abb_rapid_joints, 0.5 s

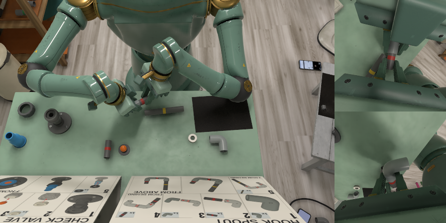R joints 103 31 -66 109 -115 115 99, 502 -58 61, -20 33 -92, -86 -51 0, 26. L joints 89 13 -54 125 117 -136 -96, 481 -22 67, 22 -38 -90, -87 -50 0, 19. Torso joints 83. Base. Camera 893 80 867, -41 -3 -91, -1 100 -3
T_ROB_R: MoveAbsJ [103.0,31.3,-65.6,108.6,-115.4,115.3,99.0], vmax, fine, tool0;
T_ROB_R: g_MoveTo 26.2;
T_ROB_L: MoveAbsJ [89.3,13.0,-54.1,124.6,117.4,-135.8,-95.6], vmax, fine, tool0;
T_ROB_L: g_MoveTo 19.3;
Set_torso [82.7];
Set_base [0.0,0.0,0.0];

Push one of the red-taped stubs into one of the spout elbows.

T_ROB_R: MoveAbsJ [102.2,30.2,-65.1,109.2,-114.6,114.9,100.0], vmax, fine, tool0;
T_ROB_R: g_MoveTo 16.3;
T_ROB_L: MoveAbsJ [88.2,12.0,-53.7,124.0,114.9,-135.9,-96.5], vmax, fine, tool0;
T_ROB_L: g_MoveTo 0.2;
Set_base [0.1,0.1,0.0];
